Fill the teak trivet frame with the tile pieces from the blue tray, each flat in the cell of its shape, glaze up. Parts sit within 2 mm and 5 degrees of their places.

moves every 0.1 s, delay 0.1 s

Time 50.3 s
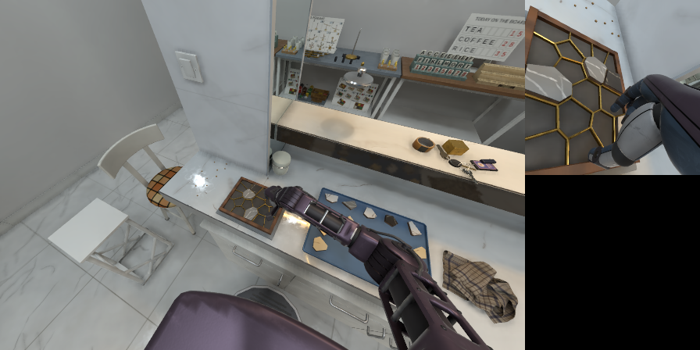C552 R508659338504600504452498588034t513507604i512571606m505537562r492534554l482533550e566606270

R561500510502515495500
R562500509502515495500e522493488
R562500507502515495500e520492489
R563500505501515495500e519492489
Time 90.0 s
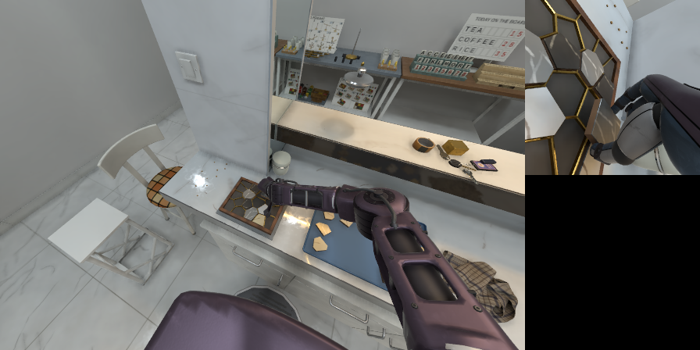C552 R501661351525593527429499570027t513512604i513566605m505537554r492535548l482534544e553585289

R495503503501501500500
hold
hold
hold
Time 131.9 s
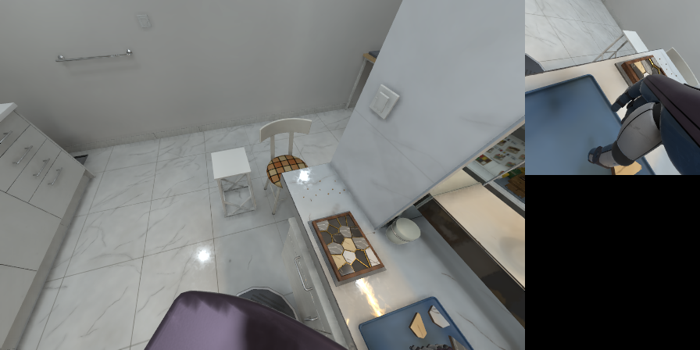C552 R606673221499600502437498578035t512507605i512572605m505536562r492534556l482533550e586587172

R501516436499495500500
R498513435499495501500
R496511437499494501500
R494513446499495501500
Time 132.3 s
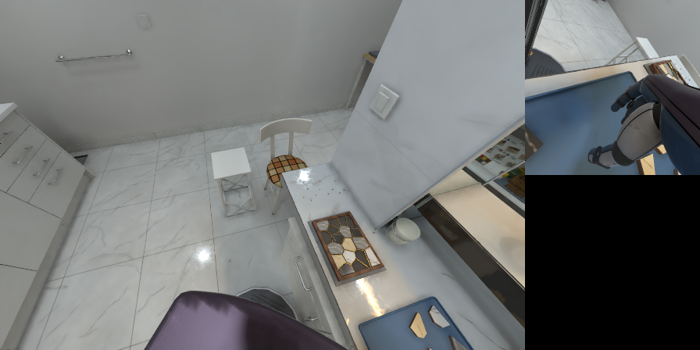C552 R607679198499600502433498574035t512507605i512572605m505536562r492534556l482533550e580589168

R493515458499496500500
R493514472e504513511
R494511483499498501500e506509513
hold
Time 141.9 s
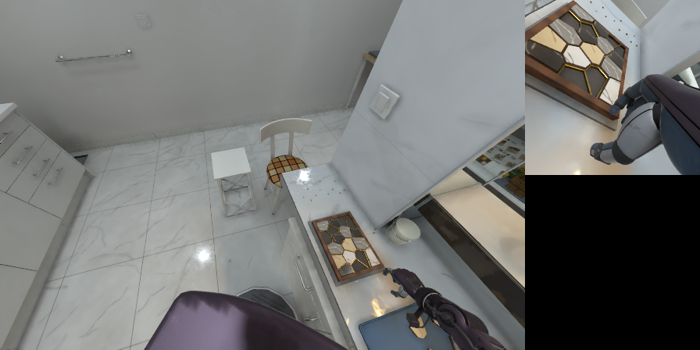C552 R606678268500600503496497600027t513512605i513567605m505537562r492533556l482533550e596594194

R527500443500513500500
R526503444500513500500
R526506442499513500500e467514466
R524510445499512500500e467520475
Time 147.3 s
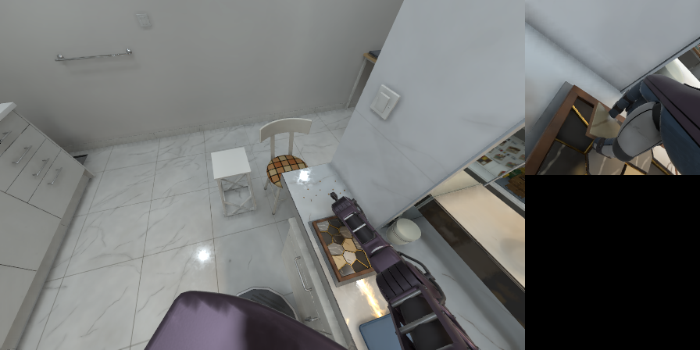C552 R589681327501600500600499509017t513519604i513559605m506538554r492535549l482534544e569611262

R494502505
hold
R499499499500500499500
hold
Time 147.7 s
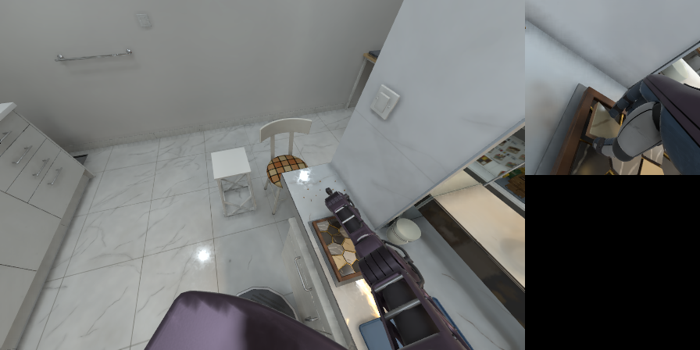C552 R586683331501600500600499504017t513519604i513559605m506538554r492535549l482534544e563609268

hold
R499501499
R499503499
R499504499
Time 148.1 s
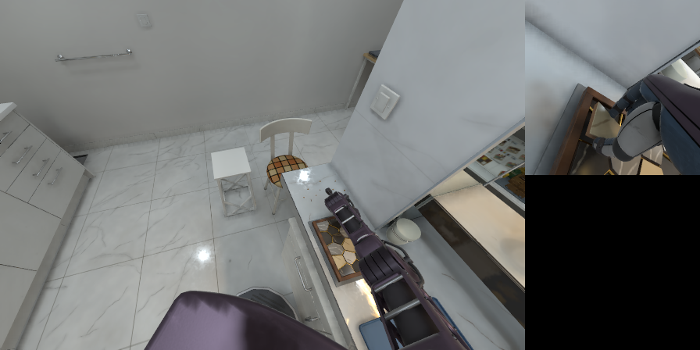C552 R586683331502600500600498504017t513519604i513559605m506538554r492535549l482534544e563610268

R499504499
R499503499
R499502499t500508499i501492499
R499501500t500503500i500497500
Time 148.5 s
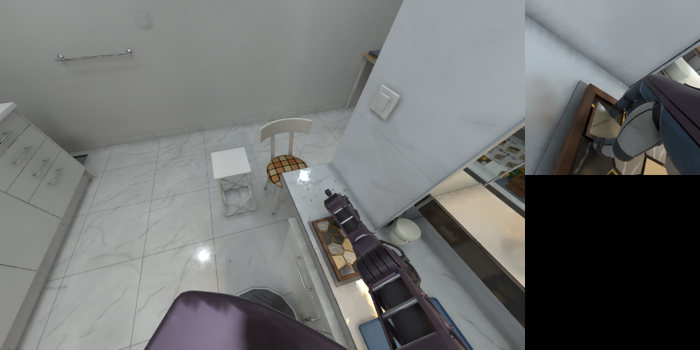C552 R586684331502600500600498504017t513519604i513559605m506538554r492535549l482534544e561610268

Rt500499500i500501500
Rt500497500i500502500
Rt500495500i500504500
hold
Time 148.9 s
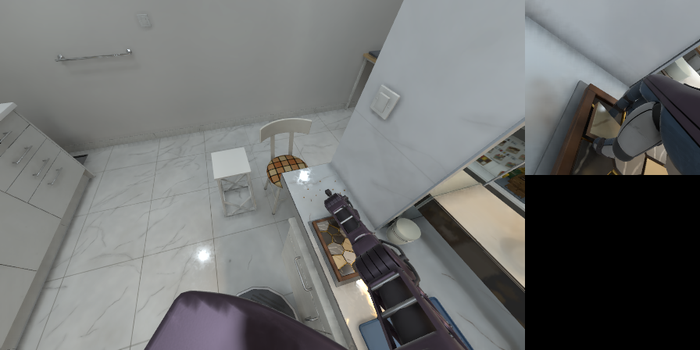C552 R586685331502600500600498504018t513519604i512561606m506538554r492535549l482534544e561610269

hold
Rt500496500
Rt500495500
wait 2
Rt501496501
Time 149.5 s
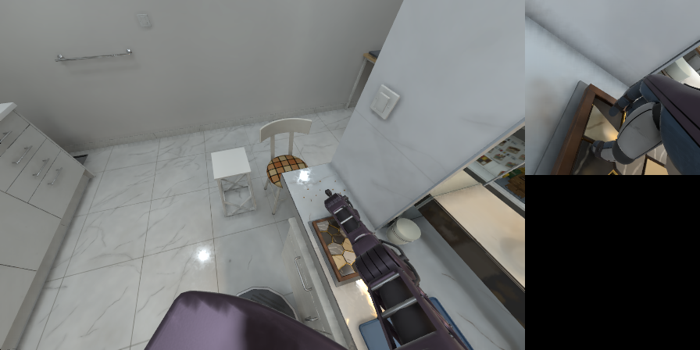C552 R586685331502600500600498504024t513514604i512564606m506538554r492535549l482534544e561610269

hold
R498497499
R498492499t500496500i500502499
R501488495500497500500t500494500i500506500m500499504r500499503l500499503
R504487488500492500500t499496500m500499506r500499504
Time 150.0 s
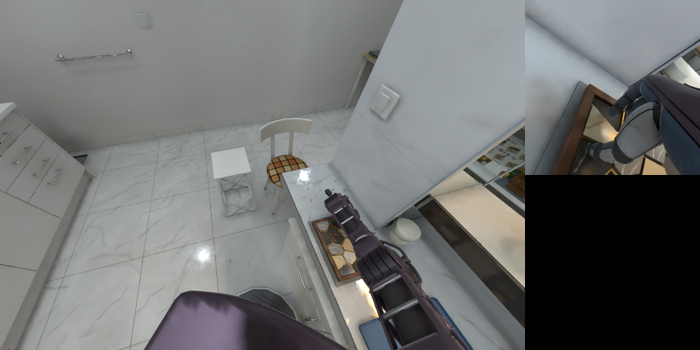C552 R586683330502600500600498504027t513511605i512564606m506538554r492535549l482534544e562610268

R509489478500486500500t499498500m500499506r500499503e538504464
R512492470500480500500m500500504r500500502e543501455
R515496461500475500500r500500502l500500501e546496446
R517498455500470500500m500500502l500500501
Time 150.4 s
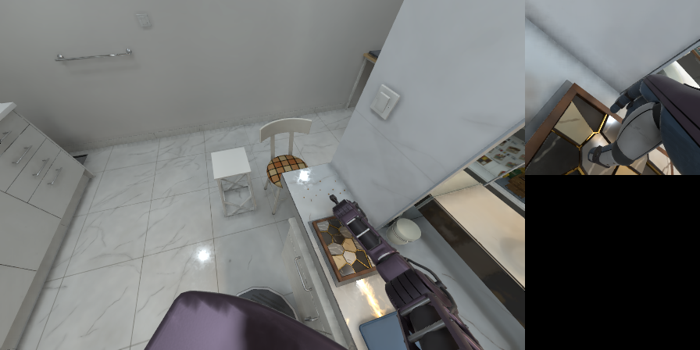C552 R590679323502600501597498523033t512508605i512570606m506537561r492534552l482533547e576611254

R518499451500467500500l500500501
R518499450500466501500r500500502l501500502
R519500450500466501500
R519500451500466500500l500500501
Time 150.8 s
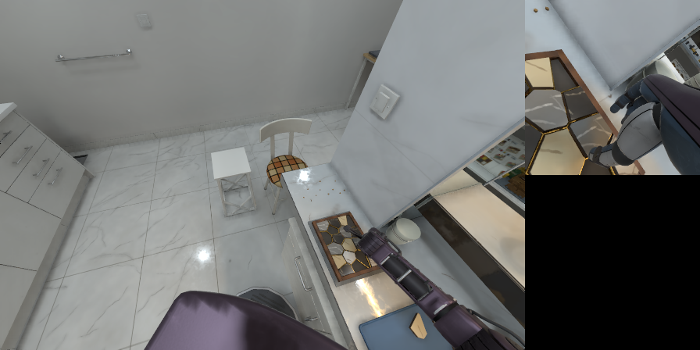C552 R596678307502600502582497558033t512508605i512570606m506537562r492534554l482533548e593605229

R519500451500466500500l500500501
R519500451500467500500
R520500451500467501500
R520500450500466501500
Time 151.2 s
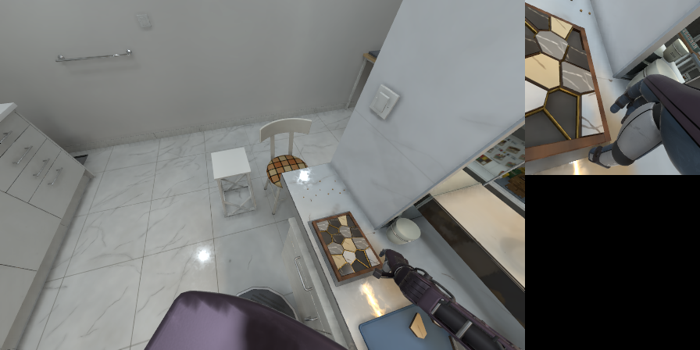C552 R605678284502600502541497591033t512508605i512570606m506537562r492534555l482533550e602591211

R521499450500466500500
R520500450500466500500
R520503450499466500500
R520506450499467500500
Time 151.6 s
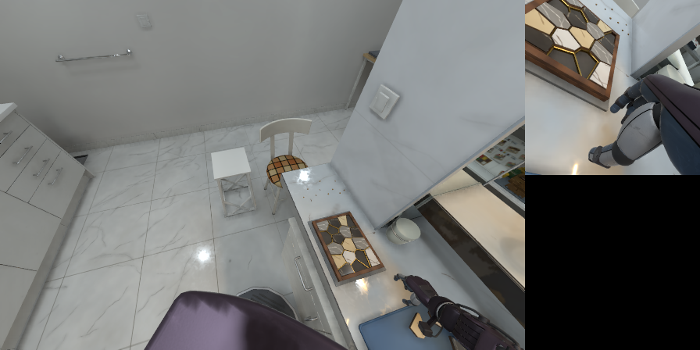C552 R613678264500600503494497600033t512508605i512570606m506537562r492534555l482533550e605581203

R518510456499471501500
R515514463500475501500
R510514475500482500500
R505511484499488500500
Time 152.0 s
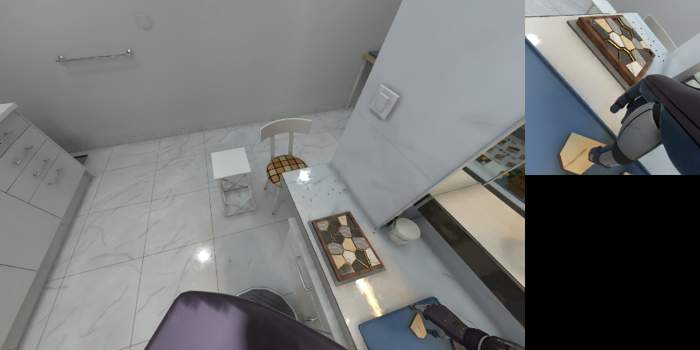C552 R620681247499600502457498590033t512508605i512570606m506537562r492534555l482533550e604584204

R502506492499494500500
hold
R499500500
hold
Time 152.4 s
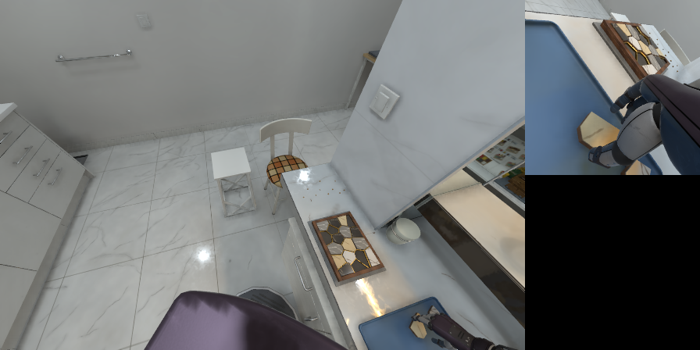C552 R622685241499600502444497583033t512508605i512570606m506537562r492534555l482533550e603589206

hold
hold
R499505501
R500510501
R499511501
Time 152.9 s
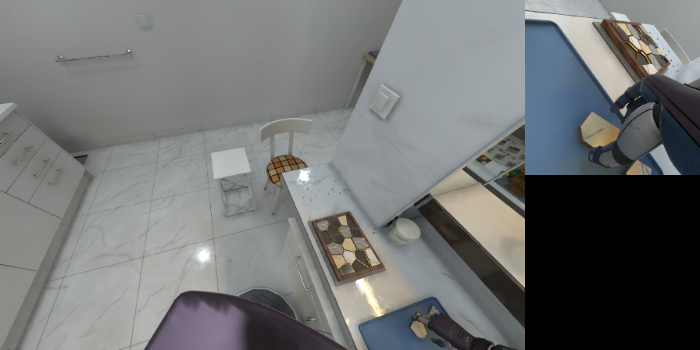C552 R622686241499600502444498583033t512508605i512570606m506537562r492534555l482533550e602590207

R499509500500500499500t500504500i500496500
R498506500
R499503500t500504500
Rt500504500i500494500
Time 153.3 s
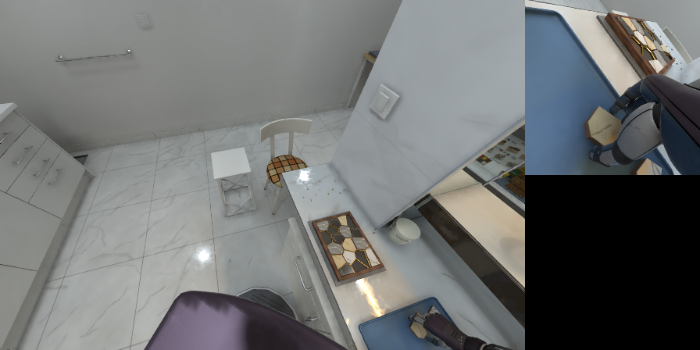C552 R622690241499600502444498583029t512510605i512567606m506537562r492534555l482533550e600595210

Rt500504500i500494500
Rt500504500i500494500
Rt500501500i500497500
Rt501505499i501493498m500500499r500500499l500500499
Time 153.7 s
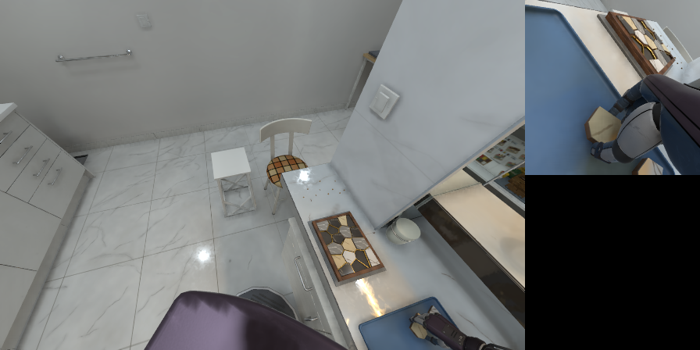C552 R623691241499600502444498583024t512513605i512563606m506537562r492534555l482533550e600595210

Rt500508499i501491498m500500497r500500497l500500498
Rt501508499
Rt501510499i501492499m500500497l501500498
R498494501m500500497r500500498l501500498
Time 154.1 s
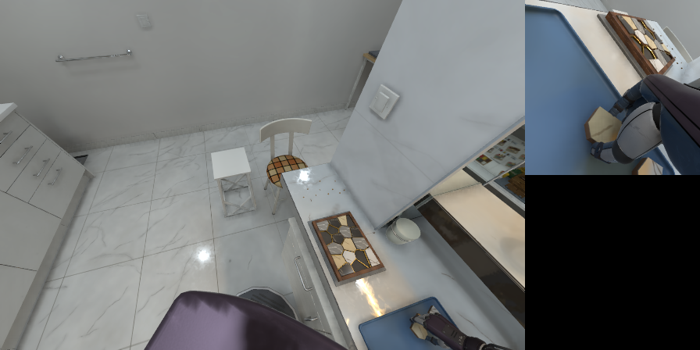C552 R623691241499600502444498583023t513513605i513561605m506537560r492534553l482533549e600595210

R498488501r500500498
R497479504500504500500
R495473509500510500500t500508499m500500497r499500498l500500498
R491474514500517500500
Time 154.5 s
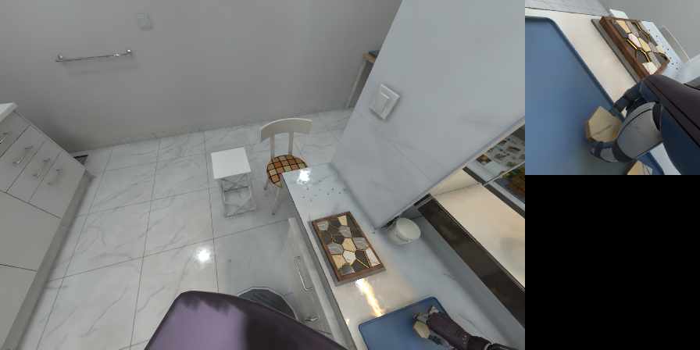C552 R622685242499600502447498585023t513514605i513562606m506537557r492534551l483533547e602590207

R488481519500522500500
R485489525501528500500m500501499r500501499l500501499
R484495528501532500500
R483499529500534500500
